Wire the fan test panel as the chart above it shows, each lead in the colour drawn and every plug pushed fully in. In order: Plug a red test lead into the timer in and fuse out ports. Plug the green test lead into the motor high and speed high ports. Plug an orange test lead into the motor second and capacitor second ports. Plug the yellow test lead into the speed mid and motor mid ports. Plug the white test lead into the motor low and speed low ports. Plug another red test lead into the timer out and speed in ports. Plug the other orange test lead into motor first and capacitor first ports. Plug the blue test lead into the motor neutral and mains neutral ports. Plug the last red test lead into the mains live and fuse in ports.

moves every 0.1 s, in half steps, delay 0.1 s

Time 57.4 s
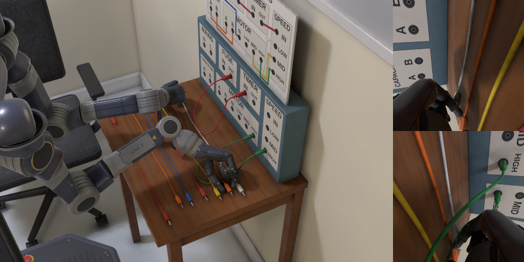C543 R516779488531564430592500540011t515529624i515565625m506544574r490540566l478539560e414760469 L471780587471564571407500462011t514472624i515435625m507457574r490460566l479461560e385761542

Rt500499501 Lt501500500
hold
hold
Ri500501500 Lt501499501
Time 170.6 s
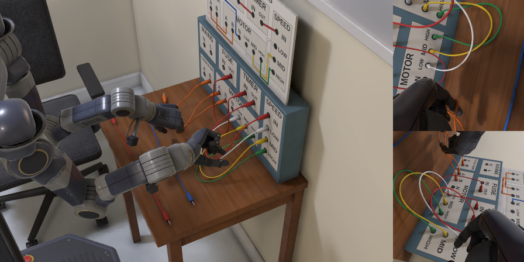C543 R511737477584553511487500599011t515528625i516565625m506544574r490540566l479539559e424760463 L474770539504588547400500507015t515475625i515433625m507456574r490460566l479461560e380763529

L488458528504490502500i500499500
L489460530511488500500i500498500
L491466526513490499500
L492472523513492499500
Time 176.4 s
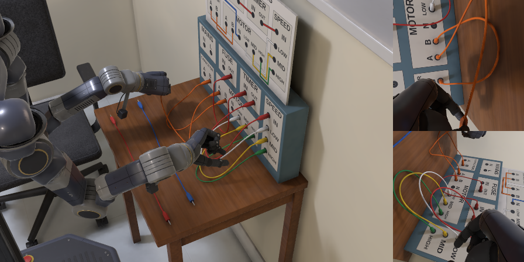C543 R511737477584553511487500599011t515528625i516565625m506544574r490540566l479539559e424760463 L466767586512564576401500516002t515466624i516442625m507456565r490458558l478459552e367766537

R466494557499492502500 L507490509495524496500r500499499l500499499
R462496568499490502500 L510488511493530495500m500499499
R464500574499490502500e475504507 L512486512493534495500m500500499r500499499
R466502579499490502500e476502509 L512486512494534493500t501490497i502511496
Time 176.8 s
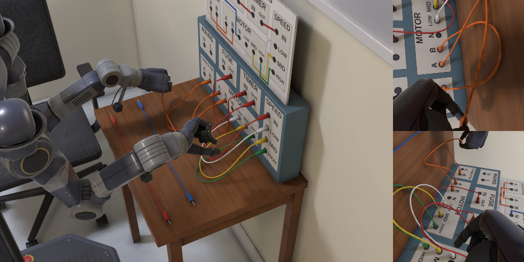C543 R505737488583554515482500598011t515528625i516565625m506544574r490540566l479539559e420761463 L468765587527566570406503533002t515465624i516442626m507455564r490457557l478458552e367766537

R466504579499490502500 L512486512494534493500t501488496i502513495
R466506579499488502500 L512486512494534493500t502486495i503514494
R467506577499488502500 L512486512493536495500t502484494i503515494
R467506577501490503500 L512486512493536495500t502482493i503517493
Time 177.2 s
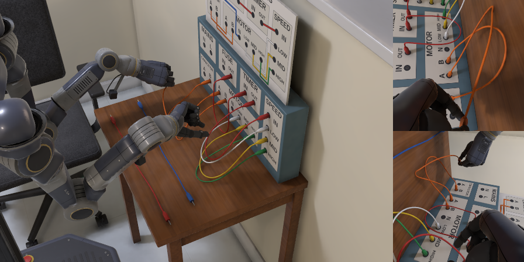C543 R497738509580556522473501596011t515528625i516565625m506544574r490540566l479539559e414762465 L473762590549567556419510558001t515465624i516443625m507455563r490457556l478458551e375764540

R467504577501490503500 L512486512494534493500t502481493i503518493
R467504577499488502500 L512486512494534493500t502482493
R468508578499488502500e493494521 L514486513494534493500i502519492
R472512579499490502500e492494523 L516488513495534496500t502484494i499517493r500500499
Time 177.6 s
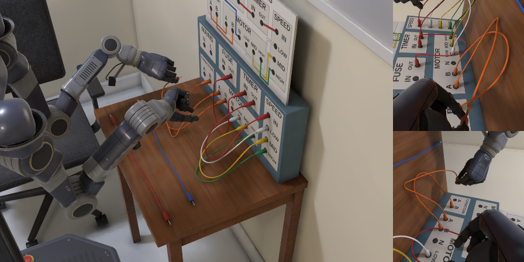C543 R490740526577557528465501594011t515528625i516565625m506544574r490540566l479539559e413761468 L476759592564567538438516577000t515464624i520443626m507455563r490457556l478458551e385761546

R477512568501490503500e497494518 L522494514495528496500t503490497i498511496l500500499
R484512552502492501500 L531500513495522496500t504493498i500508497
R490508528500496500500 L539508510498514499500t503493498
R495502511 L544514508e536480513
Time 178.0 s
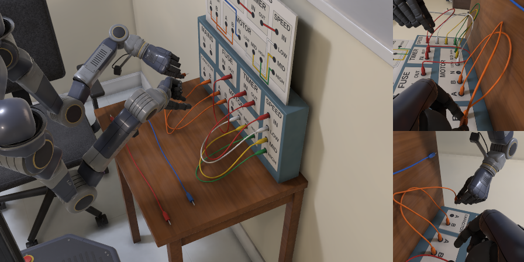C543 R486743540574559533460500591011t515528625i516565625m506544574r490540566l479539559e412760470 L483759595572565522455521587001t516465624i516442625m507455563r490457556l478458550e394756554

L540518509500500500500t500492498
L534514506t500491497i501509497
L518508503i501508498
L504502500
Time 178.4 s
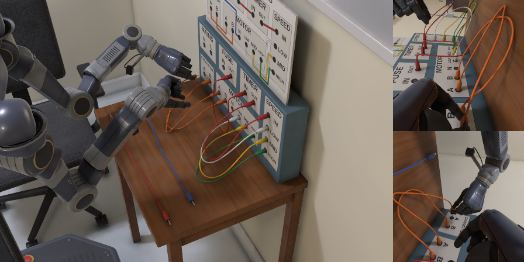C543 R485743541574559533459500591011t515528625i516565625m506544574r490540566l479539559e412760471 L491763597572566521456521587001t516465624i516442625m507455563r490457556l478458550e399753555

Lt500492498
Lt500493498
hold
L499498497
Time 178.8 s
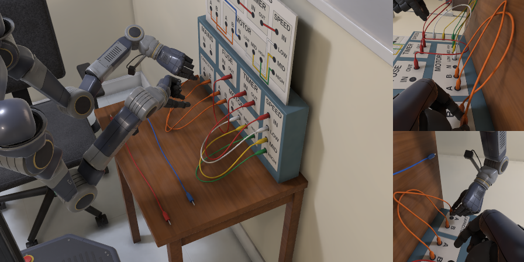C543 R485743541574559533459500591011t515528625i516565625m506544574r490540566l479539559e412760471 L491763597572566521456521587001t516465624i516442626m507455563r490457556l478458550e399753555

hold
R500498496
L499498497
hold
hold
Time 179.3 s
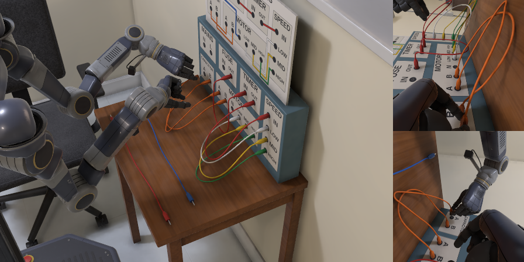C543 R486743541574559533459500591011t515528625i516565625m506544574r490540566l479539559e412760471 L492763597572566521456521587001t516465624i516442626m507455563r490457556l478458550e399753555

L499498497502506496500
L496498498502512494500
L496498500502514494500
L497498501502512496500
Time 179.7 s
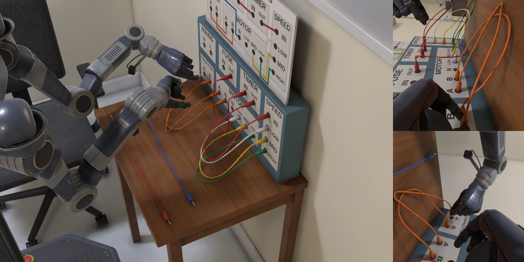C543 R486743541574559533459500591011t515528625i516565625m506544574r490540566l479539559e412760471 L491763597576563517463521590001t516465624i516442626m507455563r490457556l478458550e400752557

L498498499501508498500
hold
hold
L502502505500502500500
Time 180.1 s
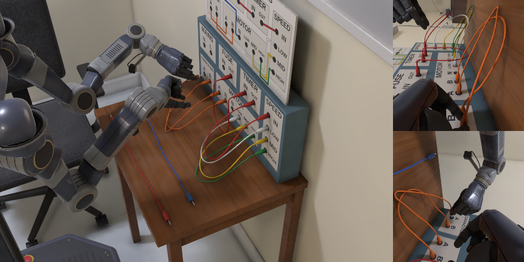C543 R486743541574559533459500591011t515528625i516565625m506544574r490540566l479539559e412760471 L491763597577562514466521592001t516465624i516442626m507455563r490457556l478458550e400752558

L506504511499506502500t499492498i502509497
R498500499 L506504511
L507500509
L503500508
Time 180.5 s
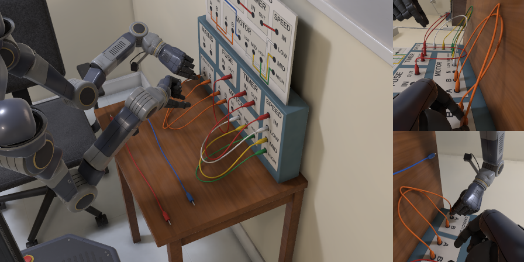C543 R486743541574559533459500591011t515528625i516565625m506544574r490540566l479539559e412760471 L493764599577563511469521593002t515465624i517442626m507455563r490457556l478458550e402750561

L503498503
L504498502
L504498500t501490497
L504498500t501488496i501511496
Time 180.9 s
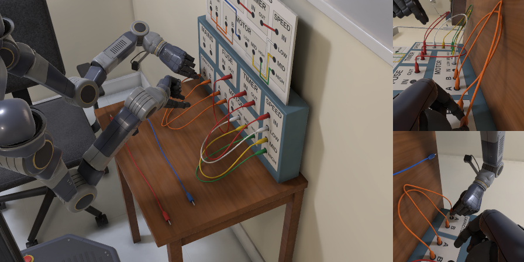C543 R485743541574559533459500591011t515528625i516565625m506544574r490540566l479539559e412760471 L493764600577563512469521593001t515465624i517443625m507455563r490457556l478458550e403748562

L507498499t501486495i501513495
Lt502485494i502514494
L509498500t502483494i503516494
Lt502481493i503517493
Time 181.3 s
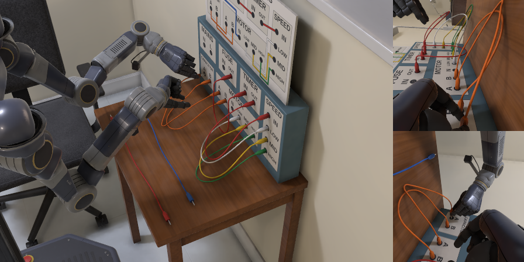C543 R485743541574559533459500591011t515528625i516565625m506544574r490540566l479539559e412760471 L494764600577563511469521593001t516465624i517443625m507455563r490457556l478458550e403748562

L510498502
Lt500481493
L512498503
R501500498 L514498504
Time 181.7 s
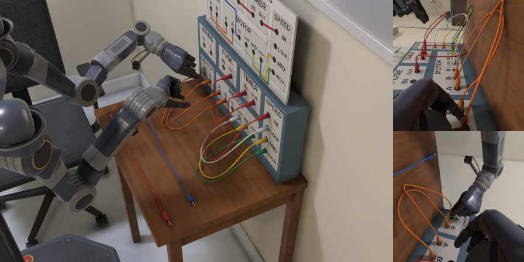C543 R485743541574559533459500591011t515528625i516565625m506544574r490540566l479539559e412760471 L494764600576564511469521593001t517465624i516443625m507455563r490457556l478458550e403748563

L513498506
L515498506
L517498507
L512500503
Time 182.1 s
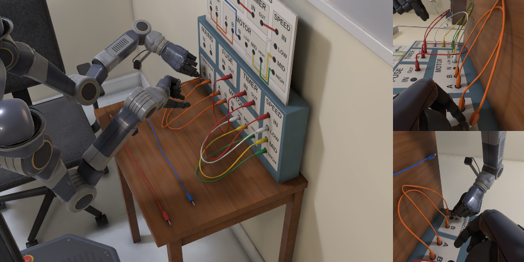C543 R486743541574559533459500591011t515528625i516565625m506544574r490540566l479539559e412760471 L497763601577563511469521593000t516458622i517449623m507455563r490457556l478458550e405746564

L502498501t501488495i502513494
L501494498t499504502i499496502m500501511r500503510l501503509
L503494497t499502502i499498502
Lt499501502
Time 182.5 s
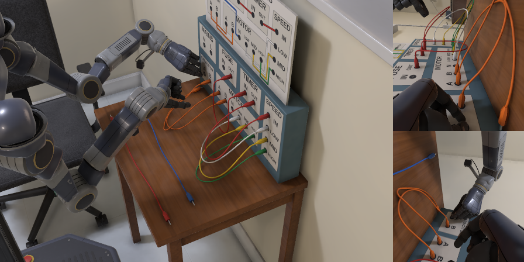C543 R485743541574559533459500591011t515528625i516565625m506544574r490540566l479539559e412760471 L498763602577563512468521592000t515461623i516446625m507457571r490460563l478461557e405746564

L502498501t500497501i500503501r500500503
L503498503t500496500
Lt501494498i501506498
Lt501486495i503515494m500500497r500500497l501499498
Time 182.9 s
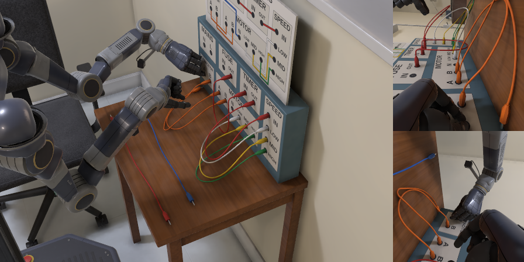C543 R485743541574559533459500591011t515528625i516565625m506544574r490540566l479539559e412760471 L498763602577563512468521592000t516459624i517448626m507456574r490460566l479461559e406745565

Lr500500498
L497498497t501489496i502511496r500500498l501500498
L493498495t500500499i499501499m500500501r500500501l500501500
L488500493500496500500t500511500i499490500m500500503r500500502l500500502
L481504488500492500500t499513500i498487500l500500502
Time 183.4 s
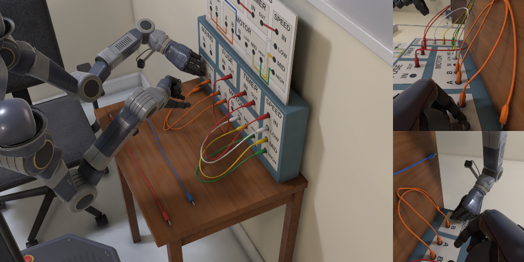C543 R485743541574559533459500591011t515528625i516565625m506544574r490540566l479539559e412760471 L497763602577563512468521592000t515459624i517447625m507456572r490460564l479461558e405746564

L479504484501488498500
L477504483501488498500i499495500
L481502488502492501500i499499500
L490500493
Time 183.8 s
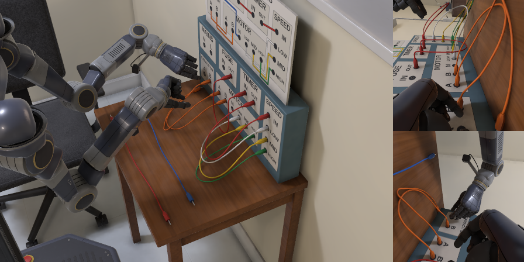C543 R485743541574559533459500591011t515528625i516565625m506544574r490540566l479539559e412760471 L493764599576563519461521590010t515471624i516436625m507456574r490460566l479461559e400752558

hold
hold
L501500498500498500500i500498500
L501508498504496502500
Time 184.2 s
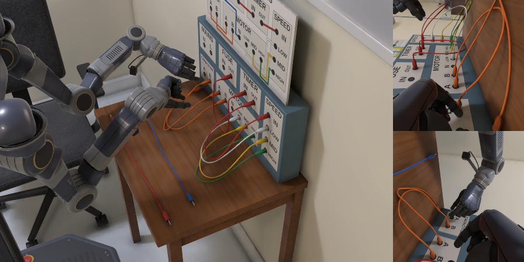C543 R485743541574559533459500591011t515528625i516565625m506544574r490540566l479539559e412760471 L492765599575563520459520589011t515471624i515435626m507456574r490460566l479461559e400752557

L499514497507494503500
L500518496509492504500
L502518496511490505500
L502518496510490507500
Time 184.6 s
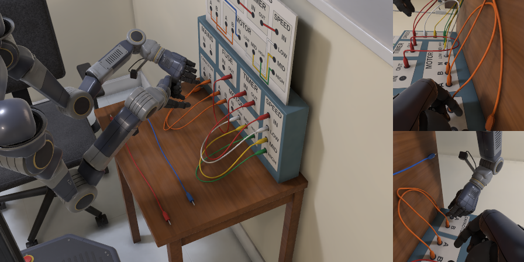C543 R485743541574559533459500591011t515528625i516565625m506544574r490540566l479539559e412760471 L493768599572564527455515588011t515471624i515434626m507456574r490460566l479461559e398754555

L502518496510490507500
L502518496511490505500
L501518498511492505500
L501522498509492504500
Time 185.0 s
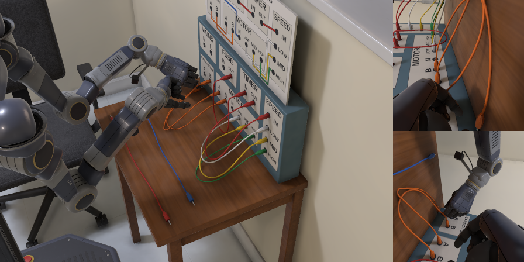C543 R485743541574559533459500591011t515528625i516565625m506544574r490540566l479539559e412760471 L493773600567564537448505585011t515471624i515434626m507456574r490460566l479461559e396756552

L499526497507492503500
L499530497506496502500
L499526497i500501500
L499516497
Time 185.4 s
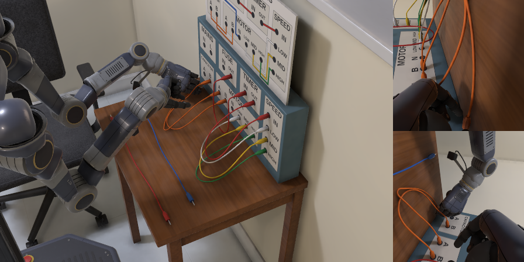C543 R485743541574559533459500591011t515528625i516565625m506544574r490540566l479539559e412760471 L493779600564564543444500583011t515471624i515434626m507456574r490460566l479461559e393757550

hold
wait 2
R499500502 L498502499t501496500i501505500
R500502504502500501500 L498500499
R503502508 Li501506500
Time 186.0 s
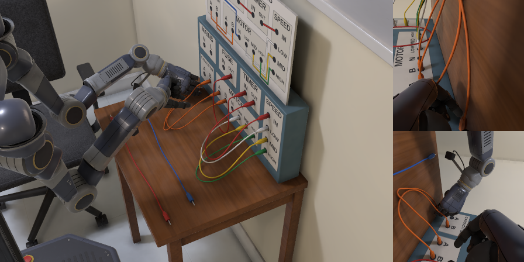C543 R485743541574559533459500591011t515528625i516565625m506544574r490540566l479539559e412760471 L493779600564564543444500583010t514471624i515435626m507456574r490460566l479461559e393758550

R503504512504500502500 Lt500497500i501507499
R504506517504500502500 Lt500497500i501507499
R506508520503500503500 Lt500497500i501507499
R508508523505500504500 Lt500501500i500503500
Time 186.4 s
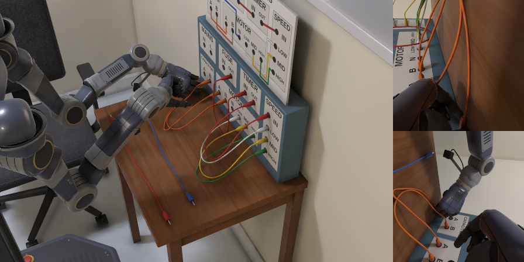C543 R487744545573559534459497591011t515528625i516565625m506544574r490540566l479539559e413759472 L493779600564564543444500583003t515466624i516440626m507456574r490460566l479461559e393758550

R509508526507500503500 Lt500495499i501507498
R508510527507500503500 Lt501489497i502513496m500500497r500500497l500500498
R509510530506500502500 Lt502485495i503516494
R509512530506498502500 Lm500500497r500500497l501500497
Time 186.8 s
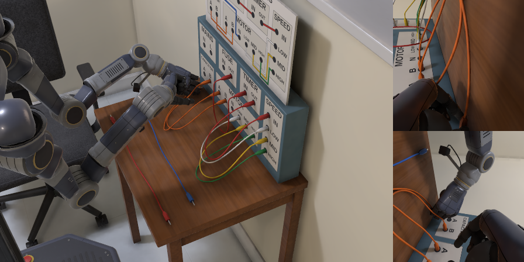C543 R488746550572560536460493591011t515528625i516565625m506544574r490540566l479539559e413759473 L493779600564564543444500583002t515466624i516442626m507456573r490460565l479461559e393758550

R509512530507498503500 L496498498m500500497r500500497
R510510528507500505500 L493486497t501486496m500500497l501499498
R510510528507500505500 L489474495498502499500t501488496i502513495m500500497r500500497l500500498
R508510527507500503500 L487468494493506497500t501493498i501509497m500500497l500500498
